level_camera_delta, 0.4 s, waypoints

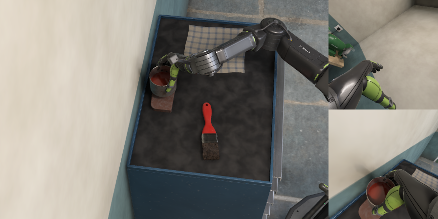R -33 1445 1151, -47 87 -14, -29 0 96, 82, tips 15 -2 125, 21 96 125, 4 95 125, -13 89 122, -27 89 109. L 348 1227 575, -91 -17 38, 36 14 92, 96, tips 15 12 123, 21 -106 124, 4 -106 125, -13 -107 122, -28 -104 102. Camera 1530, -2 82 58, 100 2 0

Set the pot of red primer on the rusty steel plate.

R499507496500500500485t500545498i499468498m500481498r501494500l500500500 L500500500500500500500
